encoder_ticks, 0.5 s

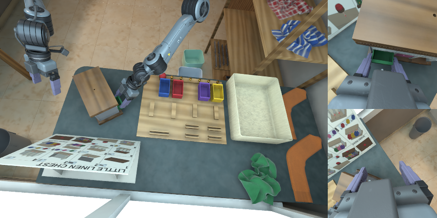R joints -21 26 -5 125 18 -84 40, 385 -375 220, 36 -31 -88, -65 -76 0, 94. L joints 25 10 -63 69 -30 -24 23, 422 -115 59, 20 -61 -77, -95 -31 0, 57. Torso joints 580. Base. Camera 792 -10 796, -36 14 -92, 20 98 7
1813,2344,1989,3467,2254,1094,2508,94,2330,2164,1332,2830,1706,1779,2306,57,580,0,0,2048

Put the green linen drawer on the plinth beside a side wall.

1813,2344,1988,3467,2254,1094,2508,94,2331,2163,1332,2830,1706,1779,2305,72,580,0,0,2048
